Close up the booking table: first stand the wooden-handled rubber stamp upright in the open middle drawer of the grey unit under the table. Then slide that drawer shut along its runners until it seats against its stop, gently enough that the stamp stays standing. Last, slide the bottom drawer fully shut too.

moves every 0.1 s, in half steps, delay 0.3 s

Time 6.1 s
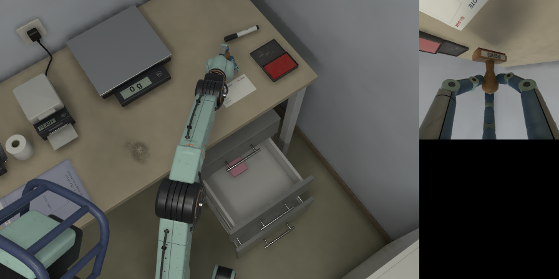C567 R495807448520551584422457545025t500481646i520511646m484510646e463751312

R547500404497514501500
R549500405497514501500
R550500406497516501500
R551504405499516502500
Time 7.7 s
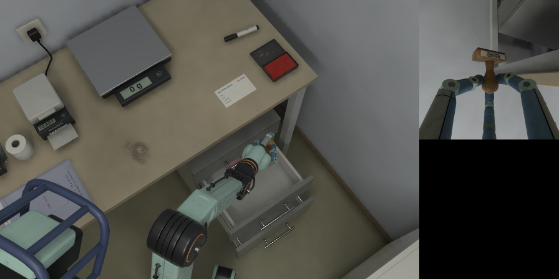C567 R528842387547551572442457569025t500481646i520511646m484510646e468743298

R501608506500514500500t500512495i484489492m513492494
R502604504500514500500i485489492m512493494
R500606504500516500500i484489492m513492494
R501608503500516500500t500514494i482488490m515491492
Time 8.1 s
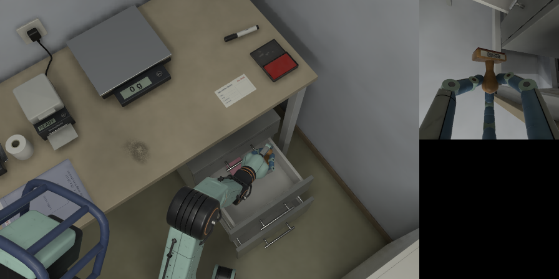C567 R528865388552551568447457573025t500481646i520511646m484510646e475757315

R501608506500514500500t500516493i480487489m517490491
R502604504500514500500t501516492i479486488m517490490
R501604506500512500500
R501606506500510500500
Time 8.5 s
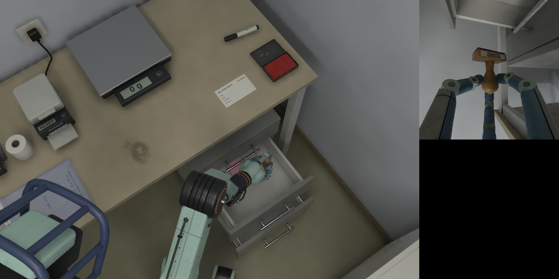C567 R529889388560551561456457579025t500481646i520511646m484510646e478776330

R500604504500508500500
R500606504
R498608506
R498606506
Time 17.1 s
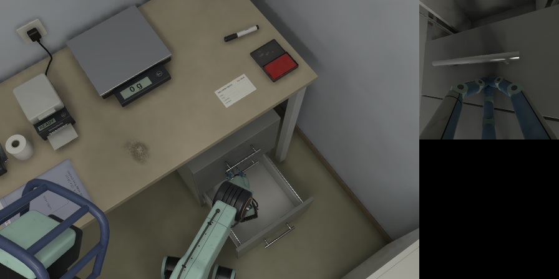C567 R498947401483547586410456506000t500491647i506503647m493503647e497832336

R555520414496504500500
R556522412494504498500
R558526413493504500500
R559528412493504500500
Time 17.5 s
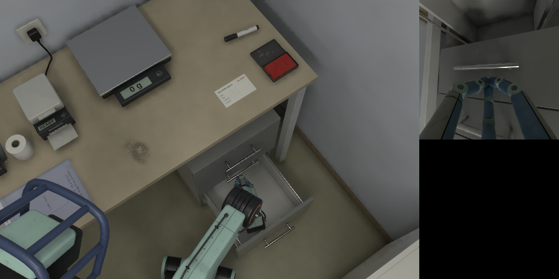C567 R508950386484548586410456508000t500491647i506503647m494503647e507833329

R556526412494504498500m504499498
R557526415494502498500
R557528415493504500500
R558526413491504499500
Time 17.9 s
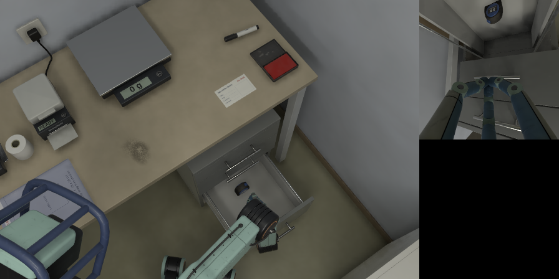C567 R521956367487553584410457513000t500491647i506503647m493503647e519837317

R555526414491504499500
R558530413492504497500
R555536417494504498500
R544556435494504498500i496497497
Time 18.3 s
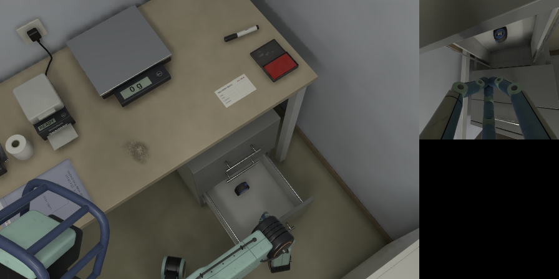C567 R533961348489557581411459517000t500491647i506503647m493503647e528840304

R529578454494504498500
R511590483
R497590505
R489572517
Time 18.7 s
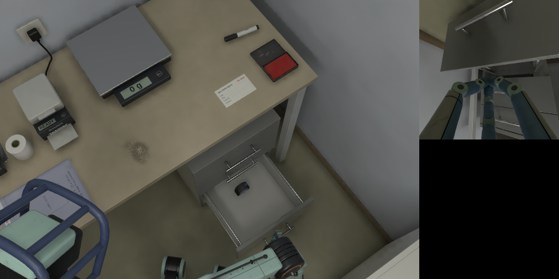C567 R544972332492561579411460521000t500491647i506503647m493503647e532851291

R486550522
R483530527
R482514529
R481504530
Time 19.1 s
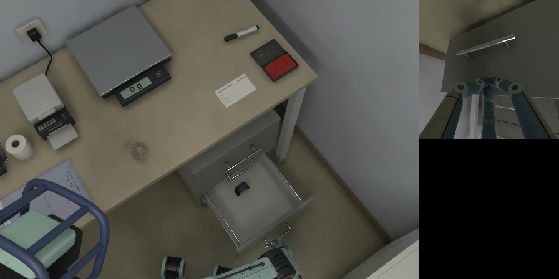C567 R543989333492561579411460522000t500491647i507503647m493503647e526867289

R478502534
R469502544i495497497
R461500558i495497497
R452500576m503502499
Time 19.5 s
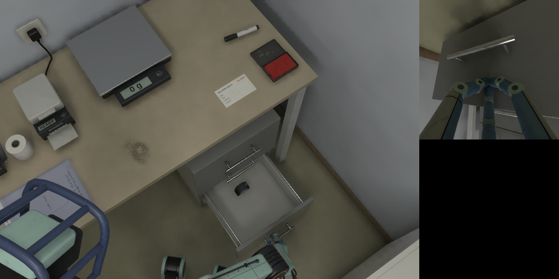C567 R539992339493561579411461522000t500491647i507503647m493503647e523869294

R445500586
R439500592t500505497m503502499
R439500592t500504497
R439500592m503502499
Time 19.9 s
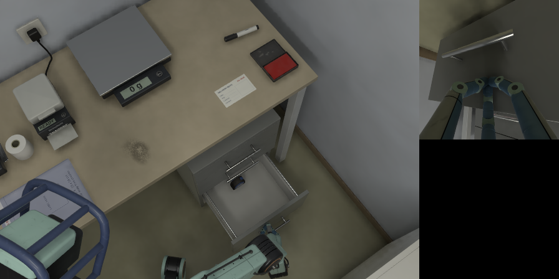C567 R530992352493562578411461523000t500490647i507502647m494501645e516868306

R439498592t500504498
R439498592
R440500590
R442500587t500504498
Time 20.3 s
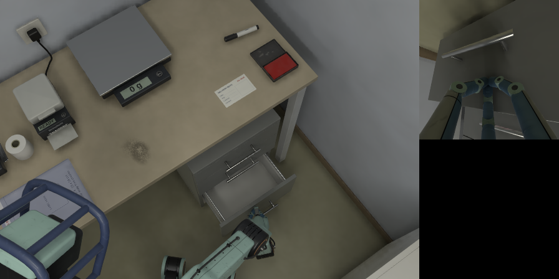C567 R518992371493562578411461523000t500490646i506502647m494501645e504868318

R447498580
R455498566
R467498552
R477500535m503502499
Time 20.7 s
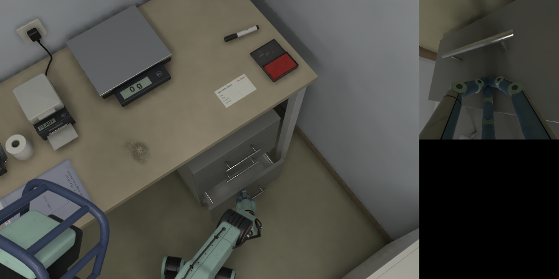C567 R506992390493562578411461523000t500490647i506502647m494501645e492870325

R484498525
R487498520i496497497
R490500515
R495502508
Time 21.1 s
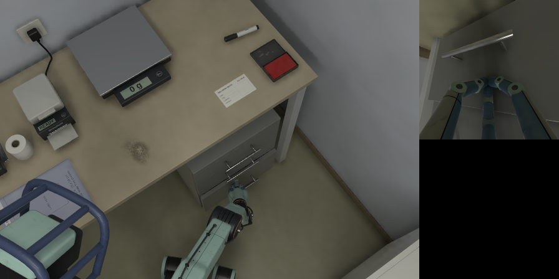C567 R499992400493562578411461523000t500490646i506502647m494502645e487871327

R498500503
hold
hold
R508498488t500501499i498499498m500502500
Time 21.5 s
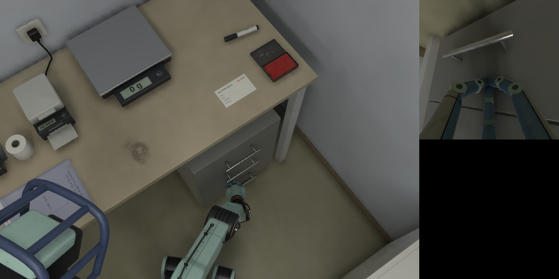C567 R497992402493561579411461523000t500491646i507502646m494503645e486872327

R518494471t500490501i508505501m490508502
R534486450t500481501i519511501m480513502
R545476434t500478500i521512500m479513501
R547462426i515509500m486508500
R548450424t500494500i507505500
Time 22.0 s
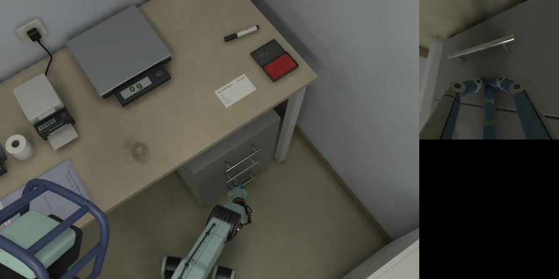C567 R501991396493561579411461523018t500481647i514506647m485509647e490868327

R544448431t500499500i502502500m498500500
R538452441t500501500m500499500
R530462457
R520476472
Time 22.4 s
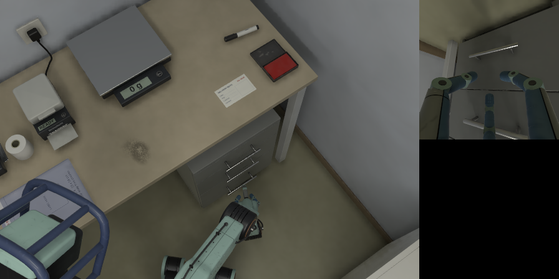C567 R512981380493562579411461523049t500467647i528515647m472517647e503856326

R510488485t500501500i499500500
Rm501499500
Rt500501500
hold
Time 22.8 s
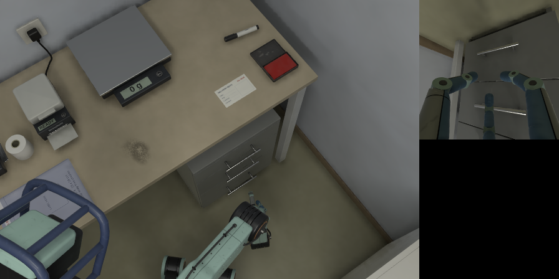C567 R516975373493562579411461523048t500468646i528515647m472516647e508850324

hold
hold
hold
hold
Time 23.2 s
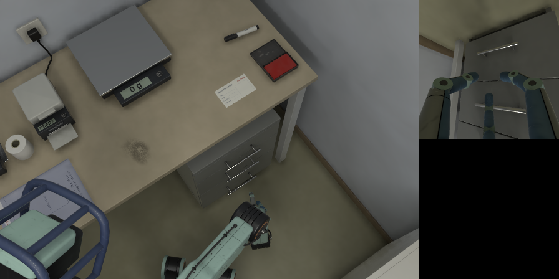C567 R516975373493562579411461523046t500469646i527515647m473516647e508850324

hold
hold
hold
hold
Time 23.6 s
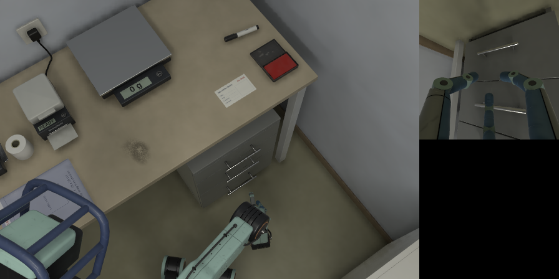C567 R516975373493562579411461523046t500469646i527515647m473515647e508850324

done
